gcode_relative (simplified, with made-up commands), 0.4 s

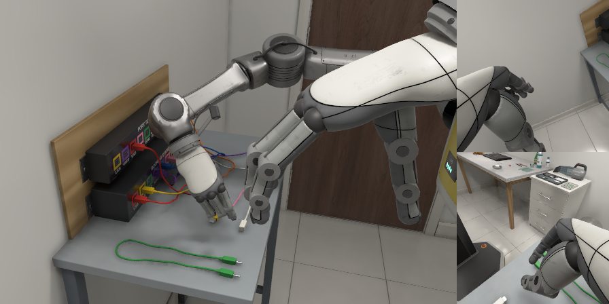R 575 6 97, -42 -21 -88, -32 94 -7, 11, tips 15 31 134, 16 70 135, 7 47 80, -11 43 71. L 463 403 396, 0 0 -100, -100 0 0, 104, tips 9 10 133, 25 -112 135, 6 -113 135, -11 -113 131. Base. Camera 535 696 585, 6 -89 -46, -100 -8 4

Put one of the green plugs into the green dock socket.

T1 G91 G1 X-4.4 Y21.0 Z-18.6 A1.5 B4.3 C-15.6 S10.5
